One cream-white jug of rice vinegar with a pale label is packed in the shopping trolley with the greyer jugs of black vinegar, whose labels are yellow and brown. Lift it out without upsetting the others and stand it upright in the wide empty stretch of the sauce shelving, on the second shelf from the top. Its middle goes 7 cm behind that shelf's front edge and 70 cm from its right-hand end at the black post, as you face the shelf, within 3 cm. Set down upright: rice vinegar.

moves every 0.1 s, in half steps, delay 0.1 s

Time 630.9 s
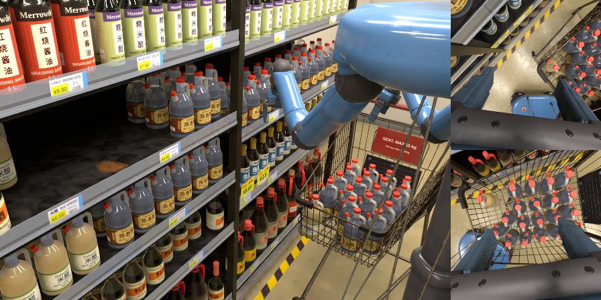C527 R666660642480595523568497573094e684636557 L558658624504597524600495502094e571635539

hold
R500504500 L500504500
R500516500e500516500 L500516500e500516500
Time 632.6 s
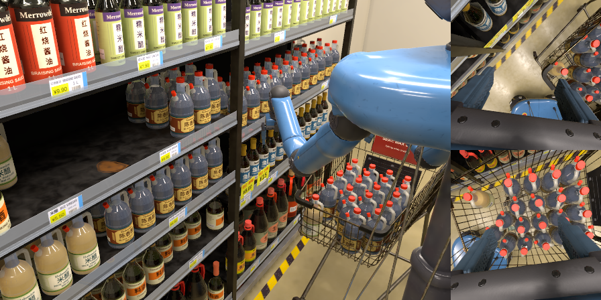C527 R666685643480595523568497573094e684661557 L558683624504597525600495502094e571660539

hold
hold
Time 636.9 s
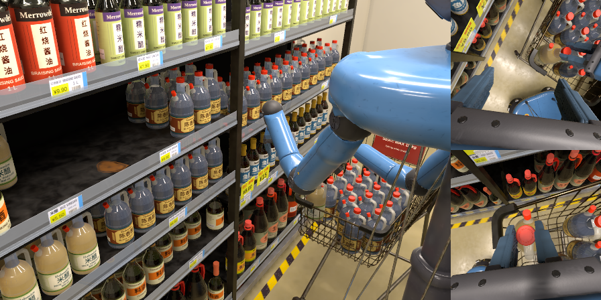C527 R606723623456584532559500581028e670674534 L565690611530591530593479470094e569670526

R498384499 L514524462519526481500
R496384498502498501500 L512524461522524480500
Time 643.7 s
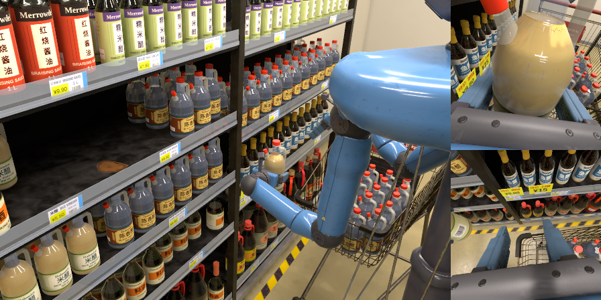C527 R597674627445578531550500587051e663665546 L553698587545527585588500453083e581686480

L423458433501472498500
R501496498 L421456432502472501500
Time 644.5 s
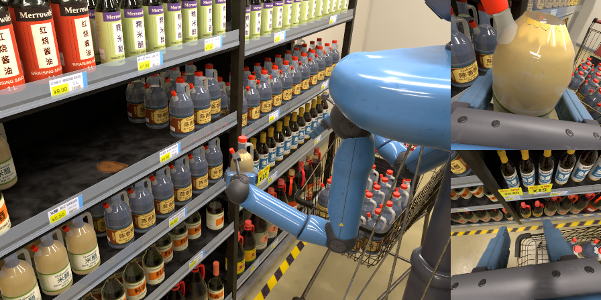C527 R597674627445578532550500587051e663665546 L518681557506526596600500494083e588686475

L422454430500472500500
L421452432500472500500
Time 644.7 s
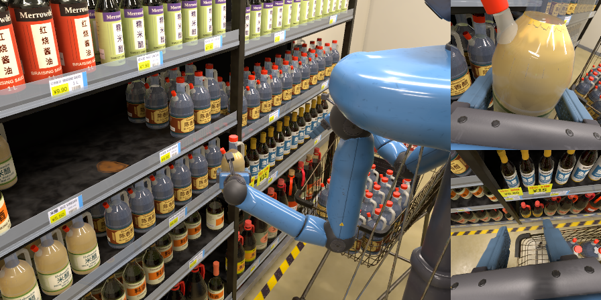C527 R597674627445578532550500587051e663665546 L510676549496526596600500505083e587686476

L421452432502472501500
L422452430502470501500
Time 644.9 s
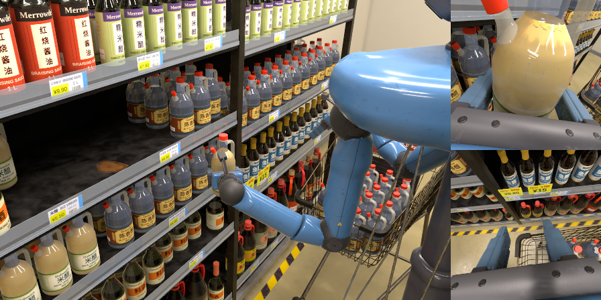C527 R597674627445578532550500587051e663665546 L501671542486526595599500515084e584686477

L423452428500470500500
L423448428500472500500
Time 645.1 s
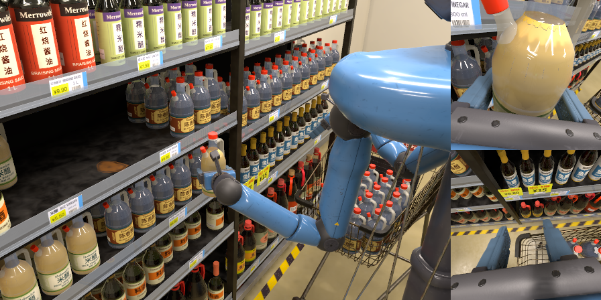C527 R597674627445578532550500587051e663665546 L492667534475526593597500526084e580686477

L422448430501472503500
L422448430501472503500
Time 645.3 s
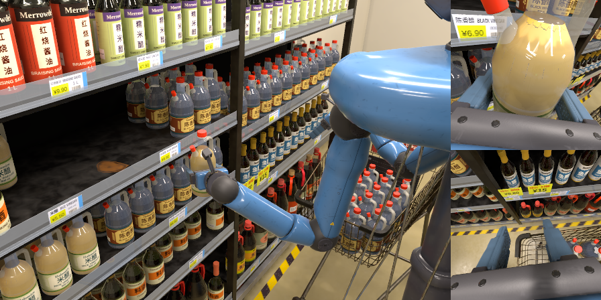C527 R597674627445578532550500587051e663665546 L484661526465526590593500536084e575685476

L423450428500472500500
L424448427500472500500
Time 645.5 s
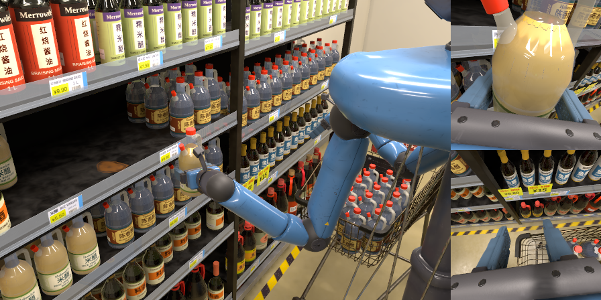C527 R597674627445578532550500587051e663665546 L475656519456526586589500545084e570684475

L424446427502472501500
L424446427502472501500
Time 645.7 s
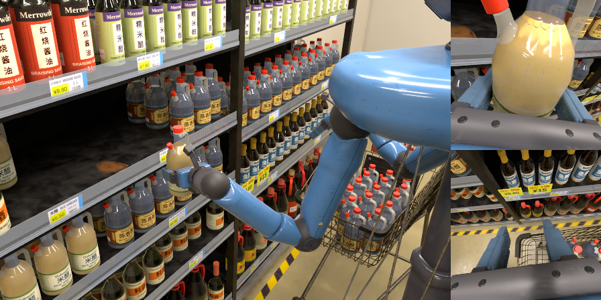C527 R597674627445578532550500587051e663665546 L467651511448526581584500554084e563683474

L424446427499472502500
L426446428499472502500
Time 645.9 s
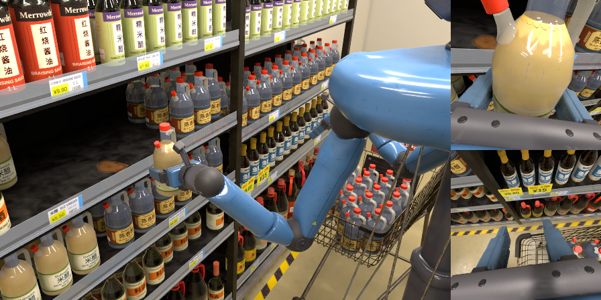C527 R597674627445578532550500587051e663665546 L458646503440527575578500563084e557681471

L426446428502470501500
L426446428502470501500
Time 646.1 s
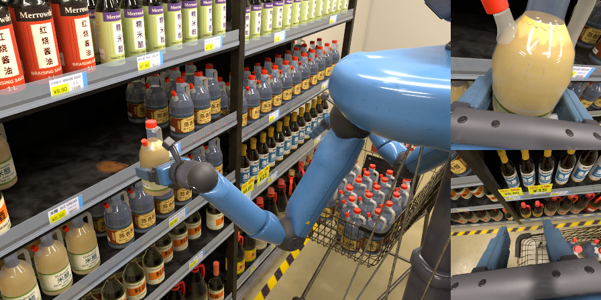C527 R597674627445578532550500587051e663665546 L450641495432527568571500571084e550679469

L426446426501472503500
L428446427499474502500
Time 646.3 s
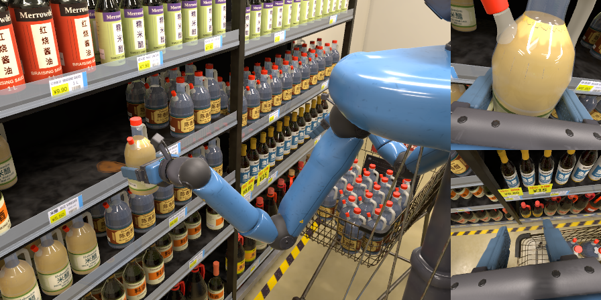C527 R597674627445578532550500587051e663665546 L442636487425526561563500578084e544676467

L433448431499474502500
L445454443501478503500
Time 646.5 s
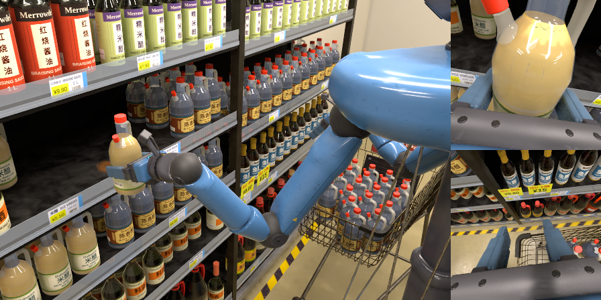C527 R597674627445578532550500587051e663665546 L434631479420527553555500584084e538672464

L461464458501484503500
L478474474500490500500
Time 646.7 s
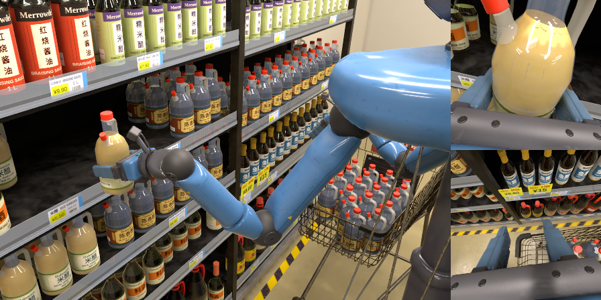C527 R597674627445578532550500587051e663665546 L428627474416526547549500587084e533668462

L492486489500494500500
L501490498
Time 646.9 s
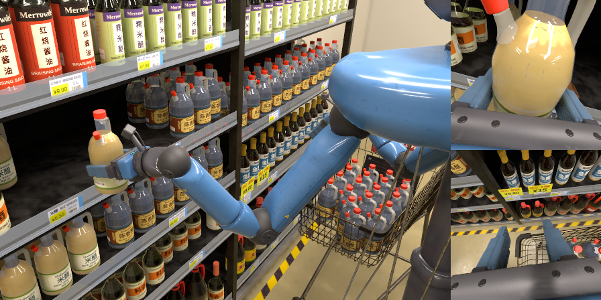C527 R597674627445578532550500587051e663665546 L425625471414527544546500589083e530666461

hold
hold
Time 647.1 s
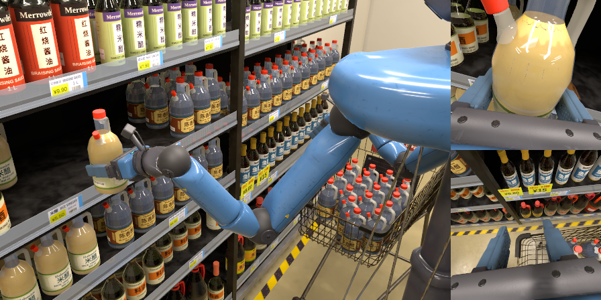C527 R597674627445578532550500587051e663665546 L425625472414527544545500589083e530666461

hold
hold
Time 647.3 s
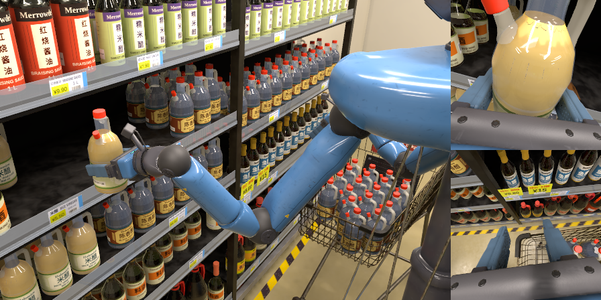C527 R597674627445578532550500587051e663665546 L425625472414527544545500589083e530666461

R504500502
L504492500
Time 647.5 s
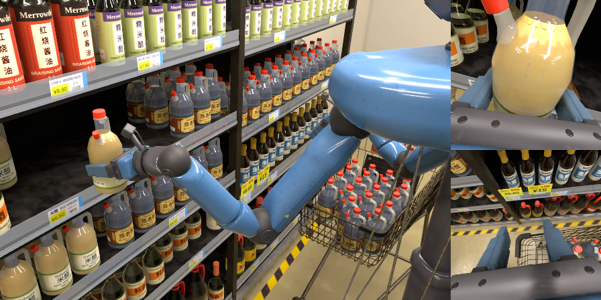C527 R597674627445578532550500587051e663665546 L425625472414527544545500589083e530666461

hold
hold
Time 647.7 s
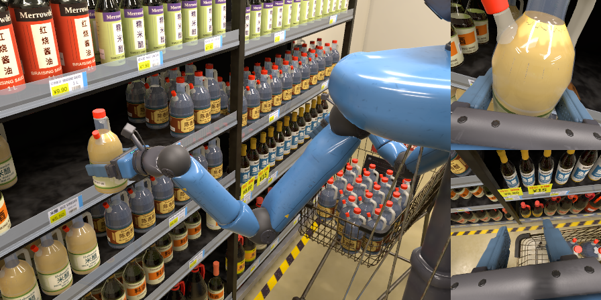C527 R597674627445578532550500587051e663665546 L425625472414526544545500589083e530666461

L505494498
L502494501
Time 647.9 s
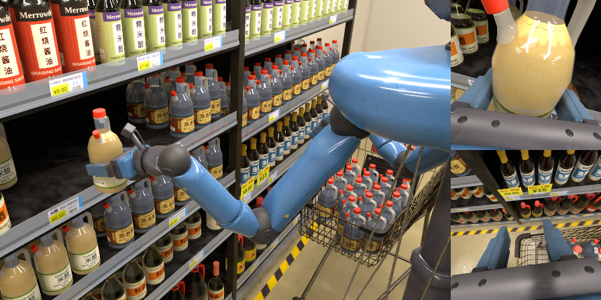C527 R597674627445578532550500587051e663665546 L425625472414527544545500589083e530666461

L488496509
L471496523
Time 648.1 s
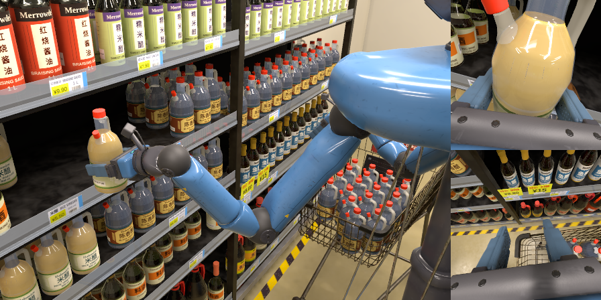C527 R597674627445578532550500587051e663665546 L425625472414526544545500589083e530666461

L455496537
L442494544
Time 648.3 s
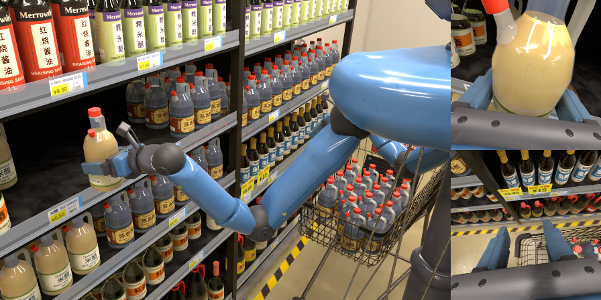C527 R597674627445578532550500587051e663665546 L421625475414526544545500589083e528665462

L435494549501500503500
L433494548
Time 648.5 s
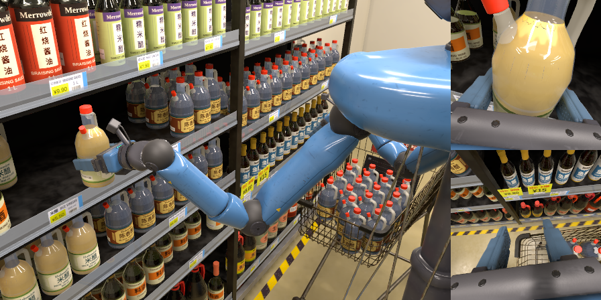C527 R597674627445578532550500587051e663665546 L413626480414526544546500589083e525663465

L436496547
L443500542
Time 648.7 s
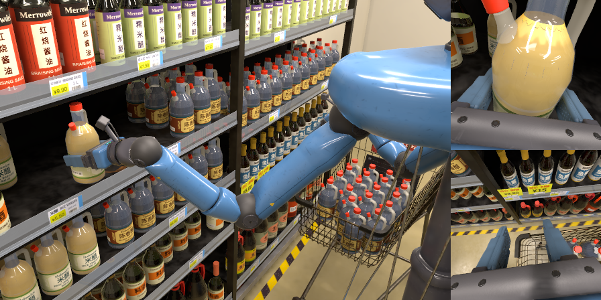C527 R597674627445578532550500587051e663665546 L405626486414526544546500589083e520659467

L461514529
L480530516
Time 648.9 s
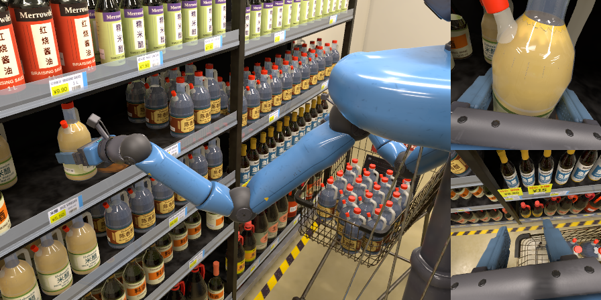C527 R597674627445578532550500587051e663665546 L399627491414526544546500589084e517656470

L493536508
L501534503
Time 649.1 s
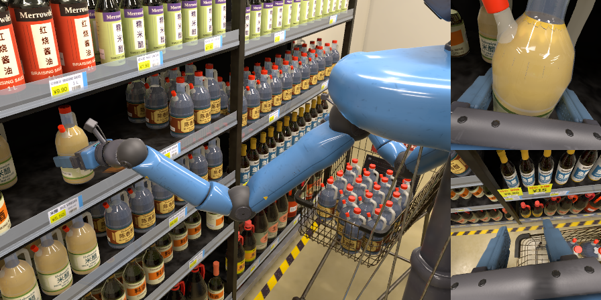C527 R597674627445578532550500587051e663665546 L396632492414526544546500589083e517655471

L505526498
L505516498
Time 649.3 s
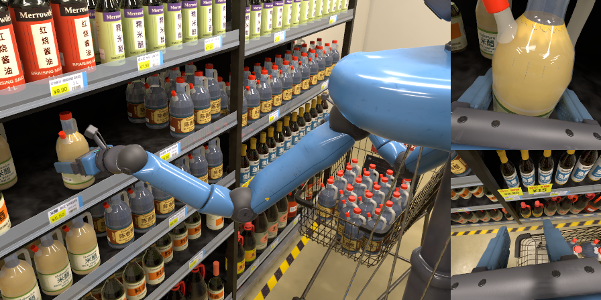C527 R597674627445578532550500587051e663665546 L396636492414526544546500589083e518657472

L504504497
hold
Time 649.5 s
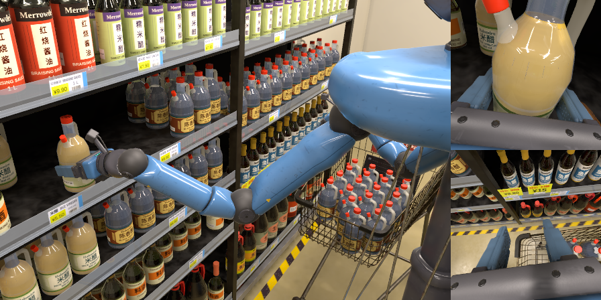C527 R597674627445578532550500587051e663665546 L396638492414525544545500589083e519658472

hold
L503498499498500499510
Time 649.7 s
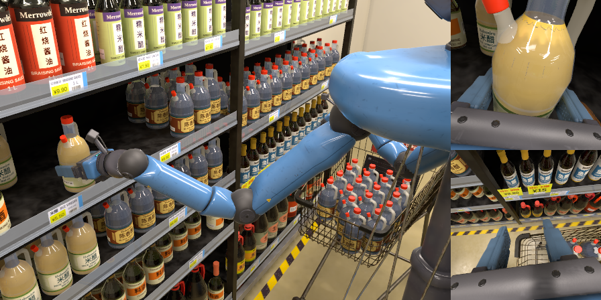C527 R597674627445578532550500587051e663665546 L396638492414525544546500589083e519658472

hold
hold
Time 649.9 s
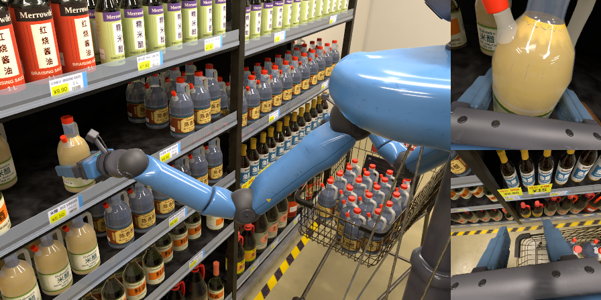C527 R597674627445578532550500587051e663665546 L396638492414526544546500589083e519658472

hold
hold
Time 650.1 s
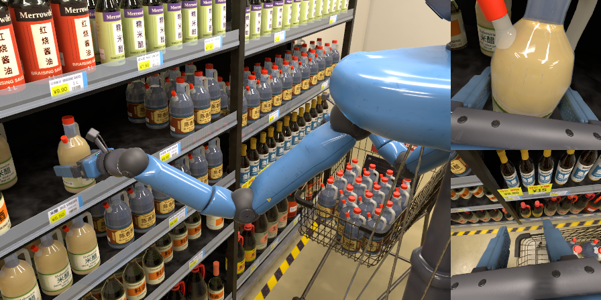C527 R597674627445577532550500587051e663665546 L397637492414526544546501589093e519658472

L500504500
L509502496
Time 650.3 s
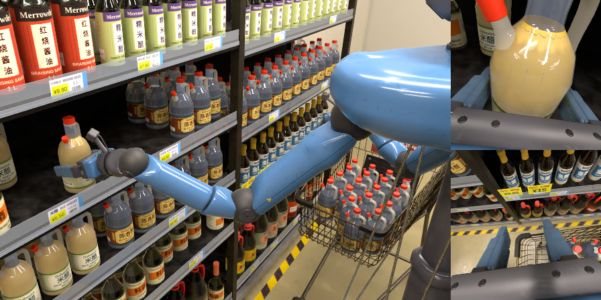C527 R597674627445577532550500587051e663665546 L397638492414526544546501589093e519658472

L523498487
L539494478
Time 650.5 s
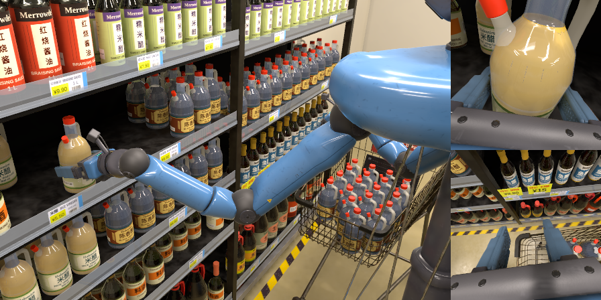C527 R597674627445578532550500587051e663665546 L398638492414526544545501589093e519658472

L554492472
L564492466
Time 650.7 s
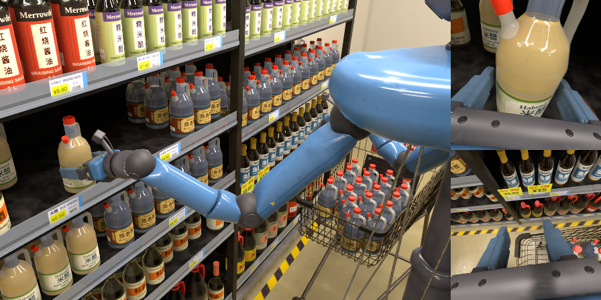C527 R597674627445578532550500587051e663665546 L403637489414526544545501589093e522661470

L571492461
L572492460
